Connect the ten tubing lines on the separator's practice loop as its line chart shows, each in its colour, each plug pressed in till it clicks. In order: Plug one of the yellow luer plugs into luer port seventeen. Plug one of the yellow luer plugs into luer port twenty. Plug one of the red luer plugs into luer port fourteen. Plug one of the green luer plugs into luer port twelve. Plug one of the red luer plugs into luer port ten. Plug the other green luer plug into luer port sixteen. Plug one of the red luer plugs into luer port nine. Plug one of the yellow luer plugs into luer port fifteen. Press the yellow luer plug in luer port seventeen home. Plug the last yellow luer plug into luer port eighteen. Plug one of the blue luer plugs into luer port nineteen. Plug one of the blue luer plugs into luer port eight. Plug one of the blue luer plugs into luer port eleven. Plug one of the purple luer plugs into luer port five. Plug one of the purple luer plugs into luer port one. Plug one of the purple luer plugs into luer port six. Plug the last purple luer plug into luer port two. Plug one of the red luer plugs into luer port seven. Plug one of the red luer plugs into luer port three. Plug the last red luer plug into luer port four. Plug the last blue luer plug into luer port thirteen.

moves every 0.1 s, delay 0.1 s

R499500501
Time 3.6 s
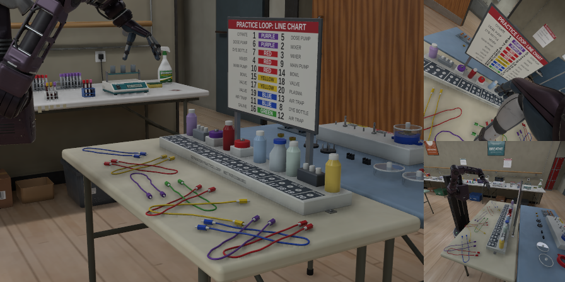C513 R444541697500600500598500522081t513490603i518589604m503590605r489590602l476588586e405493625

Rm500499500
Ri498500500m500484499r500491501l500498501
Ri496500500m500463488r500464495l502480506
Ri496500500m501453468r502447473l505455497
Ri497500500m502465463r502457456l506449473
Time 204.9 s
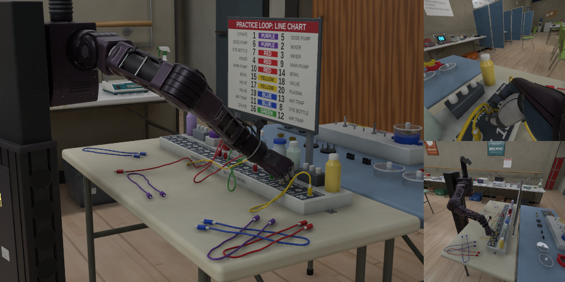C513 R554619633543571556574509433003t509526605i514545605m506538553r491536547l482535542e483550580

hold
R500500501501500504500
R501501501502500507500
R501501501
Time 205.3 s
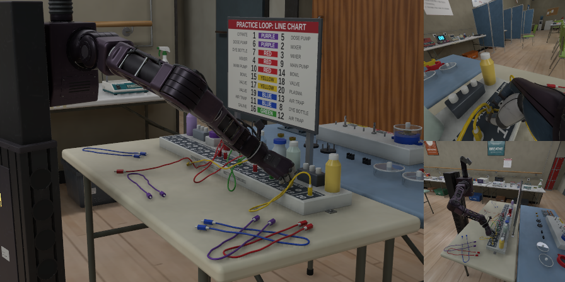C513 R554619633542571557574511433003t509526605i514545605m506538553r491536547l482535542e483550580

R500502501
R499503501
R499504500e502499502
R499504500e502500502
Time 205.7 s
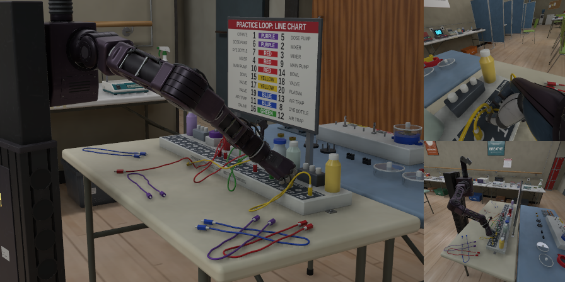C513 R554620633538572558573515434003t509526605i514544605m506538553r491536547l482535542e483550580

R500505501t505519494i503486494
R499506501t505521493i503483493
R499506501t505524491i504481491
R499507502t505527490i504479489
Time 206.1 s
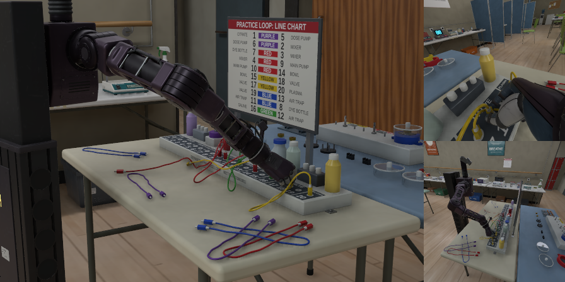C513 R554621633539571558573515434003t510526605i514544605m506538553r491536547l482535542e484550581

R501507502t506529488i505477487
R501507500t507531487i505476486
R500508499t507531487
R499508499
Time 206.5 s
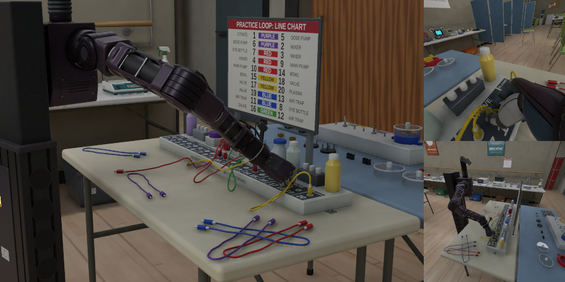C513 R554621633539571559573515434003t509525605i514542605m506538553r491536547l482535542e484551581

R498509500
R498509501
R498510503
R499510503
